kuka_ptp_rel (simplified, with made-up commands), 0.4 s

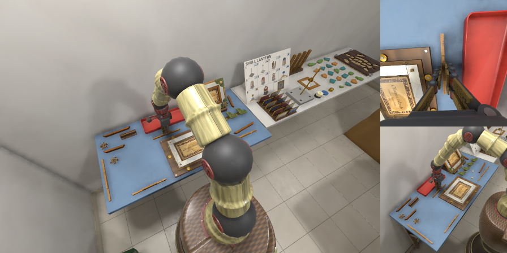R joints 2 25 34 86 0 35 95, 612 -17 30, -1 0 -100, 99 -11 -1, 8. Torso joints 267. Base. Camera 42 154 899, 50 -30 -81, -52 -86 0

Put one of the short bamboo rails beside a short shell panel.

PTP_REL {A1 3.47, A2 -6.39, A3 0.19, A4 5.19, A5 -0.07, A6 0.97, A7 10.77}
GRIP(0.0)
